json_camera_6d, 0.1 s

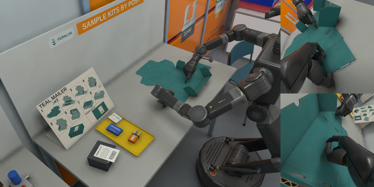R 362 -120 1805, -12 70 70, -63 50 -60, 0, tips 33 78 94, 28 109 121, 5 40 64, -10 38 59, -22 37 55. L 192 65 1617, 7 70 71, -57 62 -55, 33, tips 16 -13 108, 16 -78 108, 6 -44 74, -10 -40 66, -21 -39 60. Base. Camera 1125, -2 -75 -66
{"right": {"position": [0.362, -0.120, 1.805], "rotation": [0.770, 0.512, -0.381, -0.627, 0.496, -0.601], "gripper": 0.000, "thumb": [0.033, 0.078, 0.094], "index": [0.028, 0.109, 0.121], "middle": [0.005, 0.040, 0.064], "ring": [-0.010, 0.038, 0.059], "little": [-0.022, 0.037, 0.055]}, "left": {"position": [0.192, 0.065, 1.617], "rotation": [0.822, 0.365, -0.437, -0.565, 0.617, -0.547], "gripper": 0.033, "thumb": [0.016, -0.013, 0.108], "index": [0.016, -0.078, 0.108], "middle": [0.006, -0.044, 0.074], "ring": [-0.010, -0.040, 0.066], "little": [-0.021, -0.039, 0.060]}, "base": [0.000, 0.000, 0.000]}

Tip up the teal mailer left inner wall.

{"right": {"position": [0.371, -0.102, 1.820], "rotation": [0.793, 0.488, -0.366, -0.607, 0.574, -0.550], "gripper": 0.000, "thumb": [0.033, 0.078, 0.094], "index": [0.033, 0.091, 0.125], "middle": [0.005, 0.040, 0.064], "ring": [-0.010, 0.038, 0.059], "little": [-0.021, 0.037, 0.055]}, "left": {"position": [0.197, 0.051, 1.614], "rotation": [0.820, 0.365, -0.441, -0.567, 0.623, -0.539], "gripper": 0.019, "thumb": [0.017, -0.017, 0.107], "index": [0.016, -0.078, 0.108], "middle": [0.006, -0.044, 0.074], "ring": [-0.010, -0.040, 0.066], "little": [-0.021, -0.039, 0.060]}, "base": [0.000, 0.000, 0.000]}
